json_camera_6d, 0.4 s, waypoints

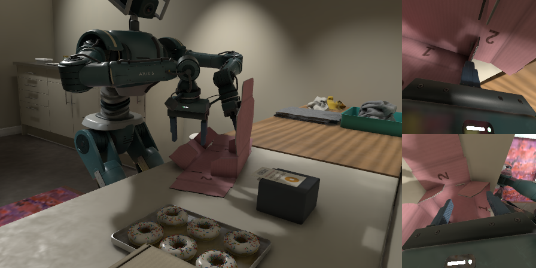R -36 14 974, 0 91 41, -96 -12 26, 78. L 139 2 1182, 28 96 1, 28 -10 95, 0. Base. Camera 1157, 5 -97 -24
{"right": {"position": [-0.036, 0.014, 0.974], "rotation": [-0.286, 0.389, -0.876, -0.958, -0.121, 0.260], "gripper": 0.078}, "left": {"position": [0.139, 0.002, 1.182], "rotation": [-0.918, 0.263, 0.298, 0.283, -0.096, 0.954], "gripper": 0.000}, "base": [0.000, 0.000, 0.000]}

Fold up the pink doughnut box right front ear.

{"right": {"position": [-0.035, 0.019, 0.974], "rotation": [-0.289, 0.386, -0.876, -0.957, -0.119, 0.264], "gripper": 0.078}, "left": {"position": [0.139, 0.008, 1.184], "rotation": [-0.918, 0.263, 0.298, 0.283, -0.094, 0.955], "gripper": 0.000}, "base": [0.000, 0.000, -0.001]}
